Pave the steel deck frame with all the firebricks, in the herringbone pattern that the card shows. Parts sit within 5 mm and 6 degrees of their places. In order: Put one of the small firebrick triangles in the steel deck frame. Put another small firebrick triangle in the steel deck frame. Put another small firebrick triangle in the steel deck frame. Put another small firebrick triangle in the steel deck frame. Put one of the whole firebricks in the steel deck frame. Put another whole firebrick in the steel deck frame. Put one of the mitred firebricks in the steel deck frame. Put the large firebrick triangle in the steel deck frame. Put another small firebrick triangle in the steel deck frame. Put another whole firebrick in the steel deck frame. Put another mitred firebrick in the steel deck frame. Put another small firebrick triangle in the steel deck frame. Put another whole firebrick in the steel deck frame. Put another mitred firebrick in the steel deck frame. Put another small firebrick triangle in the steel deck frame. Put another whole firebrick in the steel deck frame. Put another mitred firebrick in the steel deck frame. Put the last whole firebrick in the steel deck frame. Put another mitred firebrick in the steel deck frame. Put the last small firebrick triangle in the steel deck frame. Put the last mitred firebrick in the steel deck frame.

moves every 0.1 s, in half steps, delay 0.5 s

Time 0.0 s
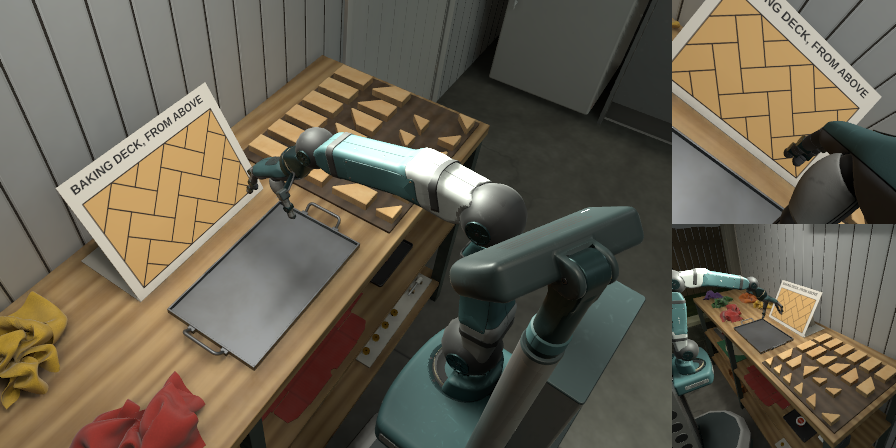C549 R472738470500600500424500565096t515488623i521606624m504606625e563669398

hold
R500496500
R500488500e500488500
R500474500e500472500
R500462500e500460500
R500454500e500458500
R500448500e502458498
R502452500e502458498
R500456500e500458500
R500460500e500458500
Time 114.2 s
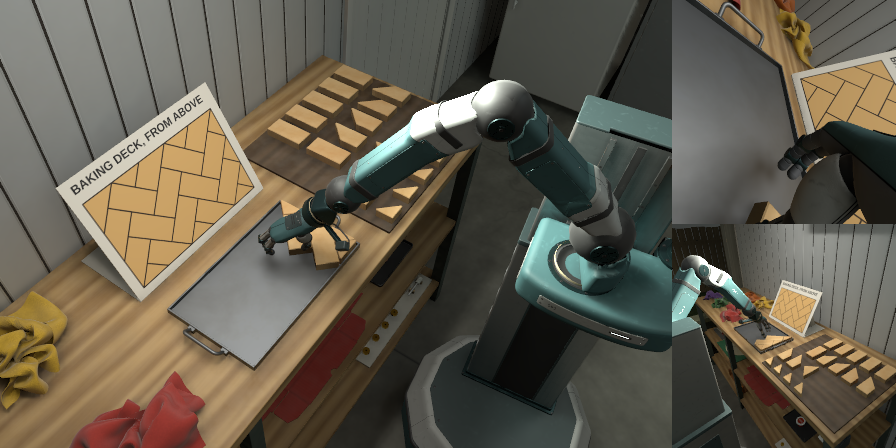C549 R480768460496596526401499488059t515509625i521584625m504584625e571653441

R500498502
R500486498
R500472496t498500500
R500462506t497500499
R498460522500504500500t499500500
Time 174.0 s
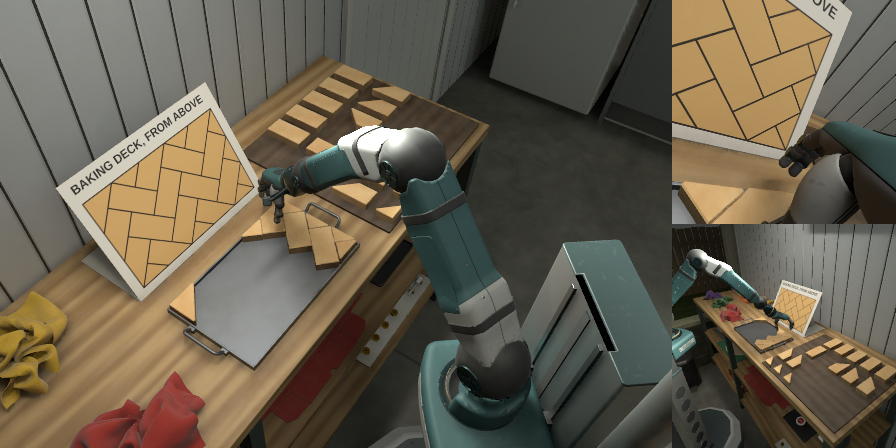C549 R471761489483599499460494591069t515505625i521590626m504589625e532652410

R572496598499526508500
R572496598499526508500
R572496596499524508500
R565496588500522506500
R558498577500518506500
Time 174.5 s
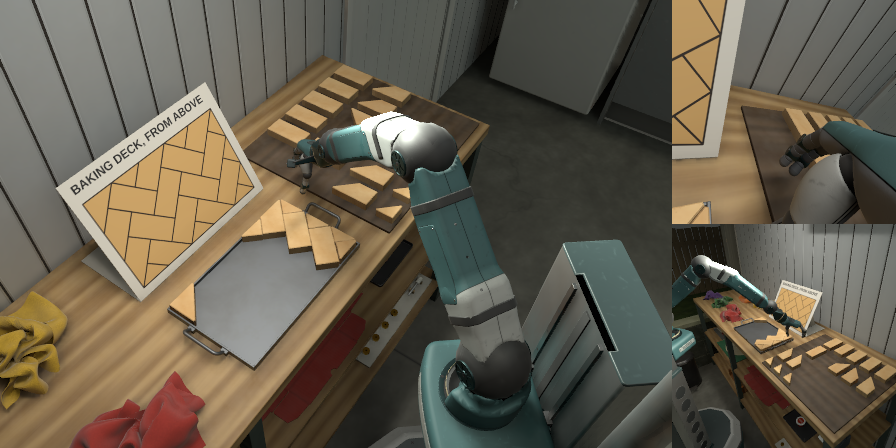C549 R488760513477597500484496599071t515504625i521590625m504590625e538658420

R544498556500514504500
R531498537500510502500
R516498519
R505500506
hold
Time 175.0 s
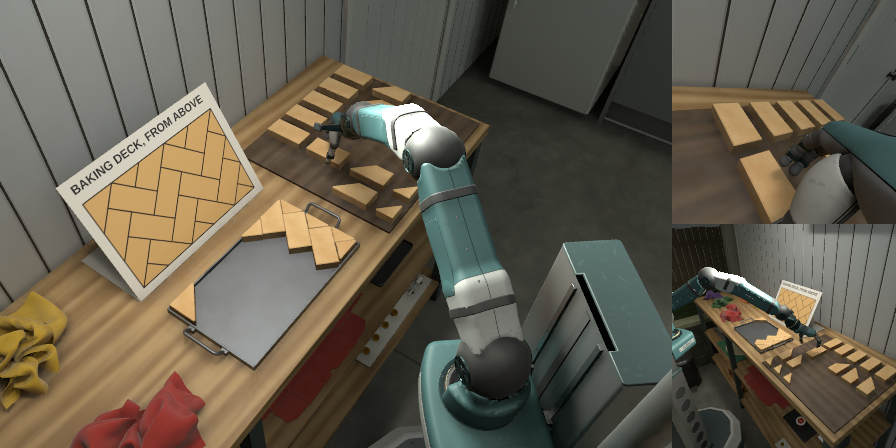C549 R505759538471596504506498600071t515504625i521590625m504590625e545668431

hold
R486510501500498500500
R472522502500496500500
R470532501
R476534502502498500500
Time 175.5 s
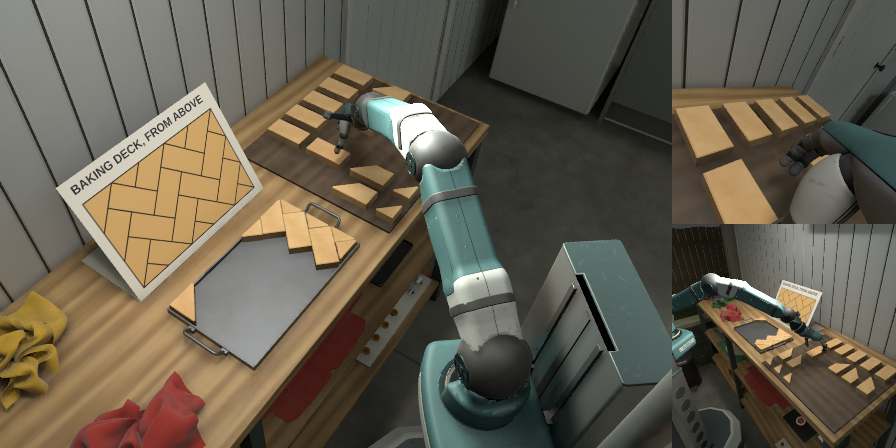C549 R511759545470595505512498599071t515504625i521590625m504590625e547674435

R486538501
R494536500500498500500
R498528500500496496500
R498522500501490490500
R496510502499478482500
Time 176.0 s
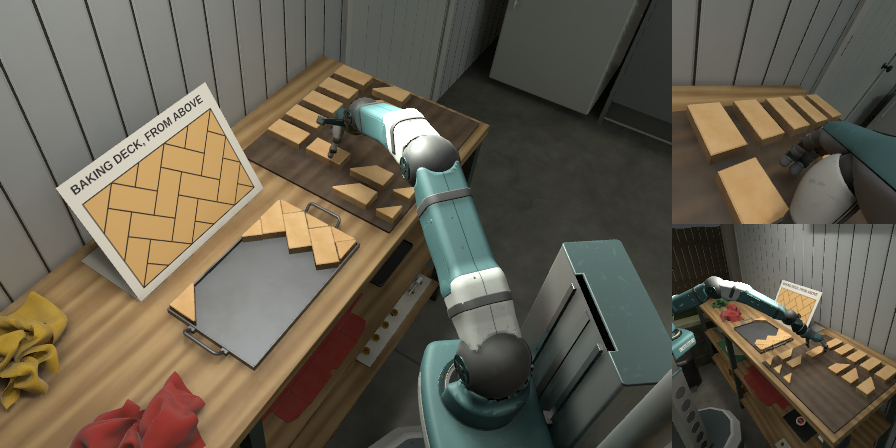C549 R506764545470595504510499600071t515504625i521590625m504590625e545678436

R496502502500468474500
R496500502502464470500
R494498501504462472500
R494500500504470478500t498500499i501499500
R494500500503478484500
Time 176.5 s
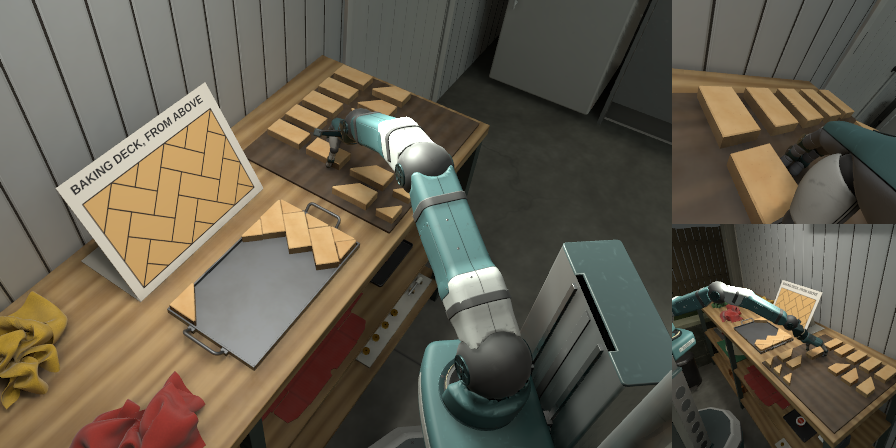C549 R505772545474597503503498600071t515504625i521590625m504590625e544684438

R496500498503482488500i501498500
R498500498503488490500
R500500500500500500500
R500500500497514510500t498502500
R502500500497520514500
